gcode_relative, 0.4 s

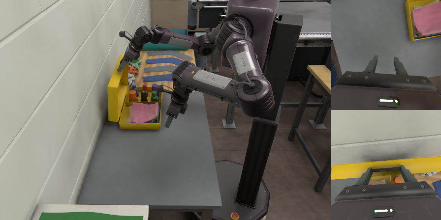R 644 120 285, 58 24 -78, 38 -92 0, 80. L 273 344 191, 31 4 -95, 13 -99 0, 47. Base. Camera -89 1172 905, 34 -74 -59, -91 -41 -2

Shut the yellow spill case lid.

T1 G91 G1 X-27.4 Y-11.4 Z-2.9 A0.9 B-2.2 C0.1 S74.9
